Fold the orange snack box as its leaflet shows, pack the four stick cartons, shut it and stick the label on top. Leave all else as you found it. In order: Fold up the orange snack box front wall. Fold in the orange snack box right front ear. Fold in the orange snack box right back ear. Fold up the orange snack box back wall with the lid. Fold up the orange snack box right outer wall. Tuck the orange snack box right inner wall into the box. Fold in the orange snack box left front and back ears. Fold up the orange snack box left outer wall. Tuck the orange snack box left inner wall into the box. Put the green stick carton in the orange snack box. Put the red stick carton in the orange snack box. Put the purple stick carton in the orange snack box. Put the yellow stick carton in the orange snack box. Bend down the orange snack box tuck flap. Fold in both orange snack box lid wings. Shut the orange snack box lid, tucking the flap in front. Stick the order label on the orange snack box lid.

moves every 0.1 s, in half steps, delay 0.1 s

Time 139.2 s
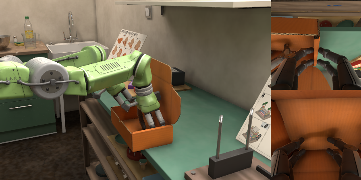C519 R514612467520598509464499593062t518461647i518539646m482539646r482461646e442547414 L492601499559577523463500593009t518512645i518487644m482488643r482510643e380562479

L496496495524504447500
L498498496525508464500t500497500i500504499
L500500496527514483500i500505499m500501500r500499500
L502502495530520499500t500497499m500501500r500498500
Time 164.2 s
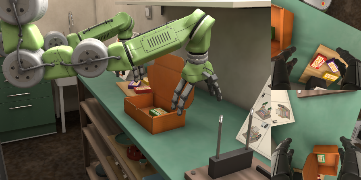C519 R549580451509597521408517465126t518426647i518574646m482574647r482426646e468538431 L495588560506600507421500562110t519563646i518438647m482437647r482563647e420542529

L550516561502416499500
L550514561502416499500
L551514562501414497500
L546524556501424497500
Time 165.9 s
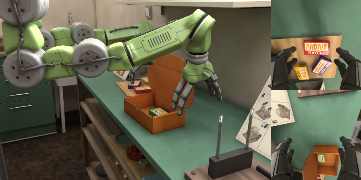C519 R549580451509597521408517465126t518426647i518574646m482574647r482426646e468538431 L511599579498599510403500478110t519563646i518438647m482437647r482563647e441535541

Re503498501 L496522500e500518500
L493544499500498500500
L491552500
L496540500
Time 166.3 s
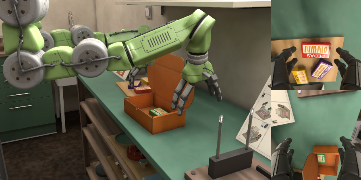C519 R549580451509597521408517465126t518426647i518574646m482574647r482426646e468538431 L510606579497599510403500477110t519563646i518438647m482437647r482563647e441539541

L497530499
L497520499
hold
hold
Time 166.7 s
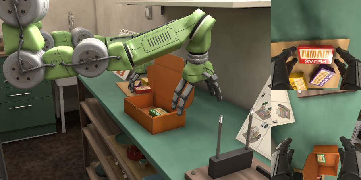C519 R549580451509597521408517465126t518426647i518574646m482574647r482426646e468538431 L510611579497599510403500477110t519563646i518438647m482437647r482563647e441541541

L498500501
Le500510500
hold
L497498499
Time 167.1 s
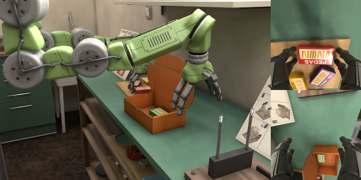C519 R549580451509597521408517465126t518426647i518574646m482574647r482426646e468538431 L510611579498599510403500477110t519563646i518438647m482437647r482563647e441541541

Lt500495500i500502499m500503500r500498499
Lt500490500i500507499m500508500r500493499
Lt500487500i500511500m500512500r500489500
Li500512500m500512500r500488500
Lt500497500i500506500m500501500r500494500
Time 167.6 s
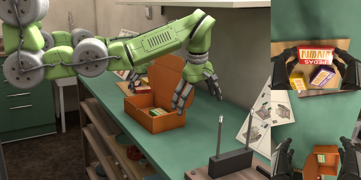C519 R549580451509597521408517465126t518426647i518574646m482574647r482426646e468538431 L510611579497599510403500477093t519553646i518445646m482446647r482555646e441541541

Lt500505500i500503500m500502500r500498500
Lt500501501i500508501m500508501r500493501
Lt500496502i500513501m500515501r500487501
L497494499t500493501i500516500m500516500r500483500
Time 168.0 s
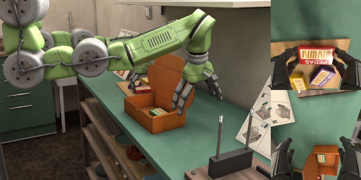C519 R549580451509597521408517465126t518426647i518574646m482574647r482426646e468538431 L510611579497599510403500477092t519555647i518448647m482448647r482555646e441541541

L497470499i500514500m500514500
L497440499500502500500
L493414494502508499500
L485408483500520500500e484478490
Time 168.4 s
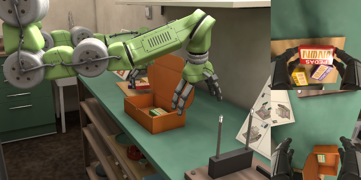C519 R549580451509597521408517465126t518426647i518574646m482574647r482426646e468538431 L510601579498599511402500479090t519555647i518449647m482449647r482554646e440538541

L467432462500546500500
L454460444500572500500
L444480436499586503500
L443482434499590503500
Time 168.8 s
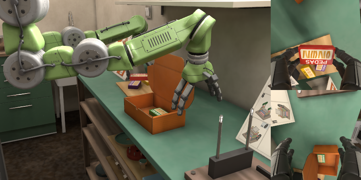C519 R549580451509597521408517465126t518426647i518574646m482574647r482426646e468538431 L504591571503599511401501514090t519555647i518449647m482449647r482554646e433539536

L445484433499590503500
L447484432499588503500
L457486430499582503500
L470490421498570501500
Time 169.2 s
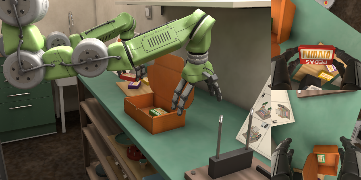C519 R549580451509597521408517465126t518426647i518574646m482574647r482426646e468538431 L492587555508599508432500574090t519555647i518449647m482449647r482554646e416544527

L496496409498552501500
L517502398499534503500
L540508387499516503500
L553512381498506501500
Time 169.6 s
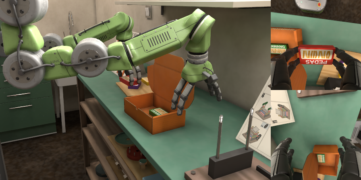C519 R549580451509597521408517465126t518426647i518574646m482574647r482426646e468538431 L495587535509599505454499589090t519555647i518449647m482449647r482554646e416544521

L558512378
L558512377
L558510377
L555510385
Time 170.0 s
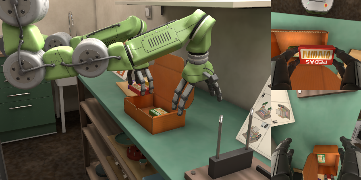C519 R549580451509597521408517465126t518426647i518574646m482574647r482426646e468538431 L508590510508600505455499589090t519555647i518449647m482449647r482554646e427542514

L536506424
hold
hold
hold
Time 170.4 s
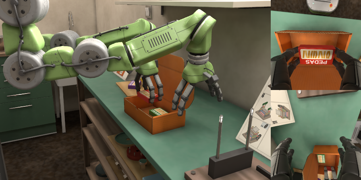C519 R549580451509597521408517465126t518426647i518574646m482574647r482426646e468538431 L513591500509599505455500589090t519555647i518449647m482449647r482554646e431541510

hold
L498498501
L495516489
L489548472
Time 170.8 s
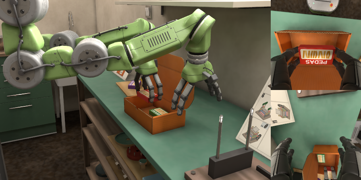C519 R549580451509597521408517465126t518426647i518574646m482574647r482426646e468538431 L512592500509599504455500589090t519555647i518449647m482449647r482554646e431541510

L487576471
L492586482
L496578495
L496558502
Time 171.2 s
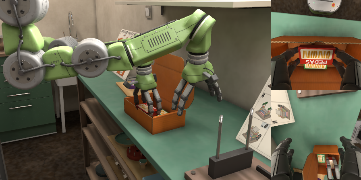C519 R549580451509597521408517465126t518426647i518574646m482574647r482426646e468538431 L511608496509600505455500589090t519555647i518449647m482449647r482554646e430548509

L498532501
hold
hold
hold
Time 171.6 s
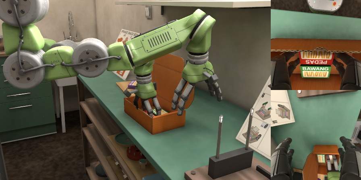C519 R549580451509597521408517465126t518426647i518574646m482574647r482426646e468538431 L511612496509599505455500589090t519555647i518449647m482449647r482554646e430550509

L496498502
hold
L495498504
hold
hold
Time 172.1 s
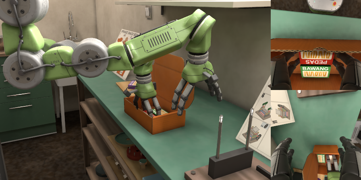C519 R549580451509597521408517465126t518426647i518574646m482574647r482426646e468538431 L511612496509599504455500589090t519555647i518449647m482449647r482554646e429550509

hold
Lt500497500i500506500m500506500r500492500
Lt500501500i500500501m500500501r500500501
Li500499500m500499500r500501500
Lt500501500i500499500m500499500r500501500
Lt500502500i500498500m500498500r500501500
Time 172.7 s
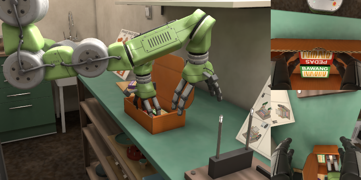C519 R549580451509597521408517465126t518426647i518574646m482574647r482426646e468538431 L511612496509599505455500589093t519556647i518447647m482447647r482556646e429550509

Lt500503500i500498500m500498500r500502500
Lt500508500i500490500m500490500r500508500
Lt500505500r500506500
hold
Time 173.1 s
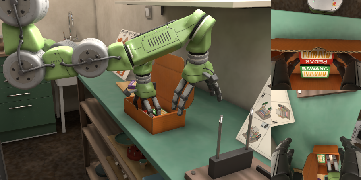C519 R549580451509597521408517465126t518426647i518574646m482574647r482426646e468538431 L511612496509599505455500589105t519562647i518441647m482441647r482561647e429550509

hold
hold
hold
L497482503
L498454505
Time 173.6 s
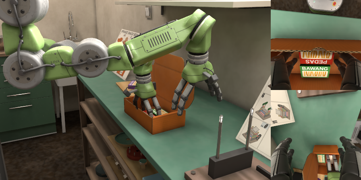C519 R549580451509597521408517465126t518426647i518574646m482574647r482426646e468538431 L511612496509599505455500589110t519563647i518437647m482437647r482563646e429550509

L503420512
L506396523
L496404553
L465442591
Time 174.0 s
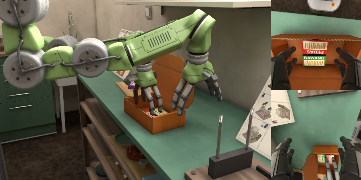C519 R549580451509597521408517465126t518426647i518574646m482574647r482426646e468538431 L512595499510599504455501589110t519563647i518437647m482437647r482563646e430542511

L441474620
L431482628
L432482630
L433484628
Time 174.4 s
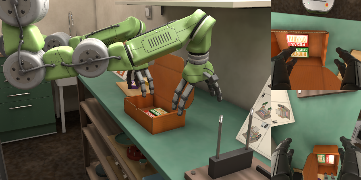C519 R549580451509597521408517465126t518426647i518574646m482574647r482426646e468538431 L501589523510599504455501589110t519563647i518437647m482437647r482563646e418543519

L440486627503502501500
L449490629503508501500
L469498633501520502500
L490508637501532502500
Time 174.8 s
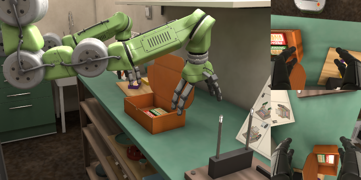C519 R549580451509597521408517465126t518426647i518574646m482574647r482426646e468538431 L490586549510599504459501591110t519563647i518437647m482437647r482563646e413544526

L509514639503542501500
L522518639502550499500
L528520641502554499500
L530520641502556499500
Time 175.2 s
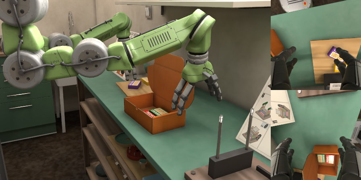C519 R549580451509597521408517465126t518426647i518574646m482574647r482426646e468538431 L493590577510599500488501599110t519563647i518437647m482437647r482563646e423545540

L526528624504550498500
L520542596503540497500
L512544560503524497500
L505524526504510498500
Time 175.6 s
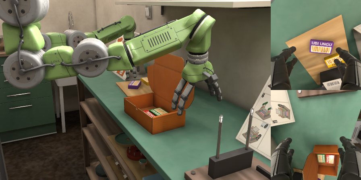C519 R549580451509597521408517465126t518426647i518574646m482574647r482426646e468538431 L498597600510599496520502598110t519563647i518437647m482437647r482563646e432544554

L500506504
hold
hold
hold
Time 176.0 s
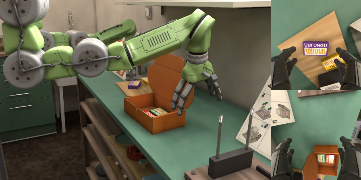C519 R549580451509597521408517465126t518426647i518574646m482574647r482426646e468538431 L498599601510599498522500598110t519563647i518437647m482437647r482563646e432545554

L500500500
L502500499
L501500497
hold
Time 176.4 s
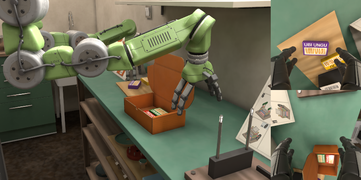C519 R549580451509597521408517465126t518426647i518574646m482574647r482426646e468538431 L498599601510599498522500598110t519563647i518437647m482437647r482563646e433545554

hold
hold
L501522497
L504544494
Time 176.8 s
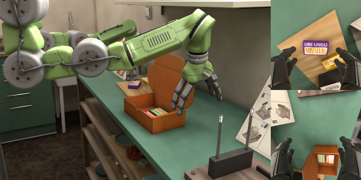C519 R549580451509597521408517465126t518426647i518574646m482574647r482426646e468538431 L499600601510599498522500598110t519563647i518437647m482437647r482563646e433545554

L504550494
L501540497
L499530498
L497522499
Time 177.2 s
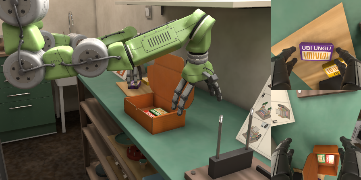C519 R549580451509597521408517465126t518426647i518574646m482574647r482426646e468538431 L500609601510599498522500598110t519563647i518437647m482437647r482563646e433549553

hold
L497502499
hold
hold
hold
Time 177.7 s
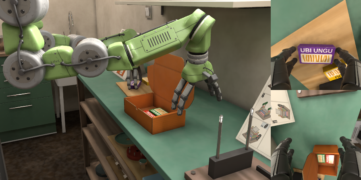C519 R549580451509597521408517465126t518426647i518574646m482574647r482426646e468538431 L500611601510599498522500598110t519563647i518437647m482437647r482563646e433549553

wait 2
L497496497
hold
L497498499
hold
Lt500497500i500502500m500502500r500497501
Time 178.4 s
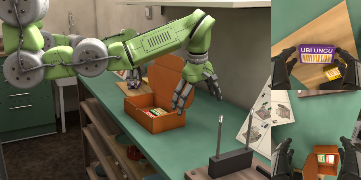C519 R549580451509597521408517465126t518426647i518574646m482574647r482426646e468538431 L499611601510599498522500598110t519563647i518437647m482437647r482563646e433549553

Lt500491499i500508499m500507499r500491500
Lt500488500i500511500m500511500r500488500
Li500511500m500511500r500489500
Lt500494500i500505500m500510500r500495500
Lt500505500m500503500
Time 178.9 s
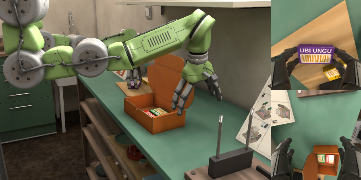C519 R549580451509597521408517465126t518426647i518574646m482574647r482426646e468538431 L499611601510599498522500598092t519553647i518445646m482446647r482553646e433549553

Lt500501501i500510501m500508501r500490501
Lt500495501i500514501m500513501r500485501
L497494499i500515501m500514501r500484501
L497472499
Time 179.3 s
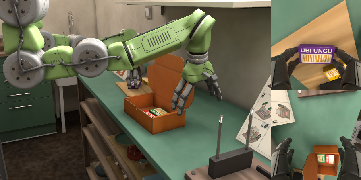C519 R549580451509597521408517465126t518426647i518574646m482574647r482426646e468538431 L499611601510599498522500598091t519555647i518448647m482448647r482554647e433549553

L497444499r500483500
L497418493i500512500
L493408479500494500500
L483428440500476500500r500484500
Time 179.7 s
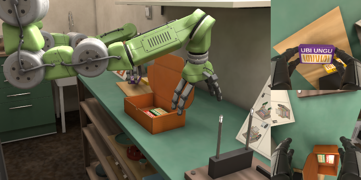C519 R549580451509597521408517465126t518426647i518574646m482574647r482426646e468538431 L499599600510599498522499598090t519555647i518449647m482449647r482554647e432544552

L473456398498460501500
L466476373498450501500
L465478366498448501500
L465480366498448501500
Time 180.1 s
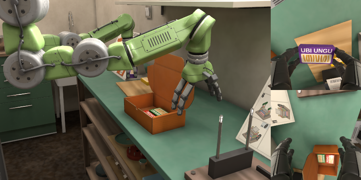C519 R549580451509597521408517465126t518426647i518574646m482574647r482426646e468538431 L494590580511599502493499600090t519555647i518449647m482449647r482554647e421545537

L470482368496450502500
L483488371496458502500
L498494376498466501500
L519500379498478501500
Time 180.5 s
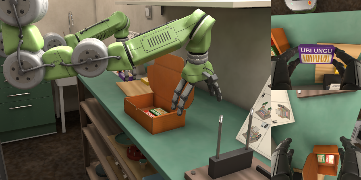C519 R549580451509597521408517465126t518426647i518574646m482574647r482426646e468538431 L489586554510599505462499593090t519555647i518449647m482449647r482554647e412544525

L536504382498488501500
L548508383
L552510384
L553510385497500499500
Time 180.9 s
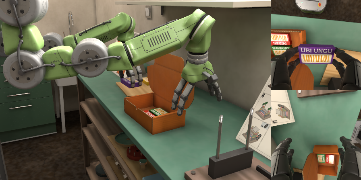C519 R549580451509597521408517465126t518426647i518574646m482574647r482426646e468538431 L497588530509599506455499589090t519554647i518449647m482449647r482554647e418543519

L554510387
L554510387
L550510393
L532506430
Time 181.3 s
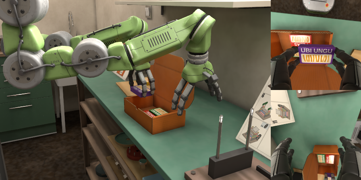C519 R549580451509597521408517465126t518426647i518574646m482574647r482426646e468538431 L509590507509599505455499589090t519554647i518449647m482449647r482554647e429540512

hold
L499498498
hold
L503500503
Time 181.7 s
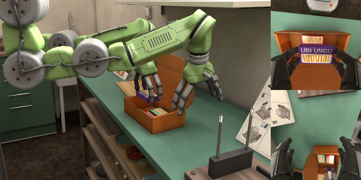C519 R549580451509597521408517465126t518426647i518574646m482574647r482426646e468538431 L512590501509599505455500589090t519554647i518449647m482449647r482554647e430540511

L536518506
L568536508
L566556509
L545566506
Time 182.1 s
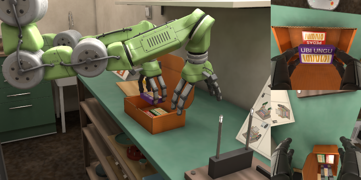C519 R549580451510597521408517465126t518426647i518574646m482574647r482426646e468538431 L518594502509599505455500589090t519554647i518449647m482449647r482554647e437540510

L517562503
L503542501
L496522502
hold
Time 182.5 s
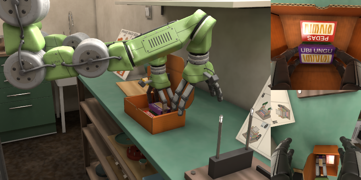C519 R549580451509597521408517465126t518426647i518574646m482574647r482426646e468538431 L525607502509599505455500589090t519554647i518449647m482449647r482554647e442543510

hold
hold
hold
hold
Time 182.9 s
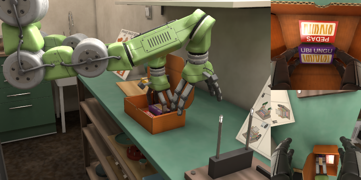C519 R549580451509597521408517465126t518426647i518574646m482574647r482426646e468538431 L525607503510599505455500589090t519554647i518449647m482449647r482554647e442544510

L495498503
hold
hold
hold
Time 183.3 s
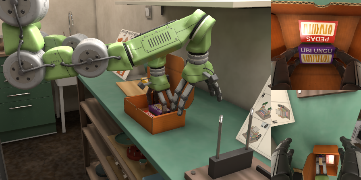C519 R549580451509597521408517465126t518426647i518574646m482574647r482426646e468538431 L525607503510599505455500589090t519554647i518449647m482449647r482554647e442544510

Lt500496500i500509500m500509500r500488500
Lt500499500i500503500m500503500r500496500
Lt500501500i500499500m500499500r500501500
Lt500501500i500499500m500499500r500501500
Lt500502500i500498500m500498500r500501500
Lt500502500i500498500m500498500r500502500
Lt500505500i500494500m500494500r500505500
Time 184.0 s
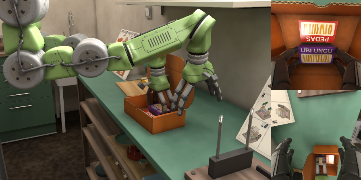C519 R549580451509597521408517465126t518426647i518574646m482574647r482426646e468538431 L525607503510599505455500589095t519557647i518446647m482446647r482556646e442544510

Lt500506500i500491500m500492500r500508500
Lm500493500r500505501
Lr500502500
hold
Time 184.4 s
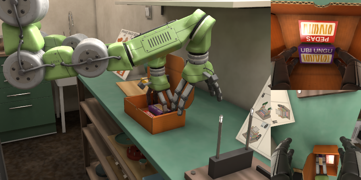C519 R549580451509597521408517465126t518426647i518574646m482574647r482426646e468538431 L525607503510599505455500589110t519563647i518438647m482438647r482563647e442544510

hold
L496494502
L495476503
L489452501
L471430500
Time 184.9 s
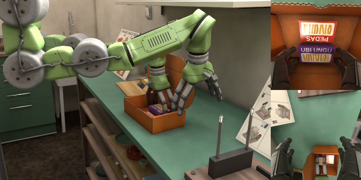C519 R549580451509597521408517465126t518426647i518574646m482574647r482426646e468538431 L525604503510599505455500589110t519563647i518437647m482438647r482562647e441542510

L450422506
L432440544501500497500
L426466587504500494500
L423484610506500493500
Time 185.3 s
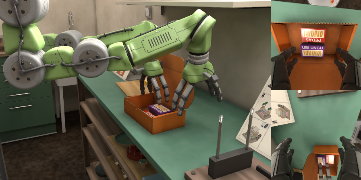C519 R549580451509597522408517465126t518426647i518574646m482574647r482426646e468538431 L515591508512599505455501589110t519563647i518437647m482438647r482562647e429542514

L425486614506500493500
L425486614506500493500
L425486614506500493500
L430488611506500493500
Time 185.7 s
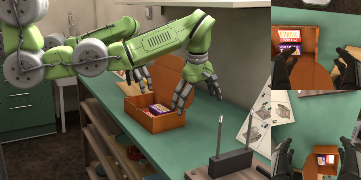C519 R549580451509597521408517465126t518426647i518574646m482574647r482426646e468538431 L500588531518598508455501589110t519563647i518437647m482438647r482562647e412545520

L440490614506500493500
L461494617504500494500
L486498619503502497500
L516504620504504498500
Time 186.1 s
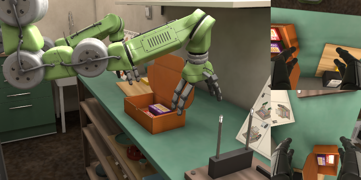C519 R549580451509597521408517465126t518426647i518574646m482574647r482426646e468538431 L490586554523597510456501590110t519563647i518437647m482438647r482562647e406548524

L536510622502506499500
L548512623502506499500
L552512622502506499500
L553512621504506498500
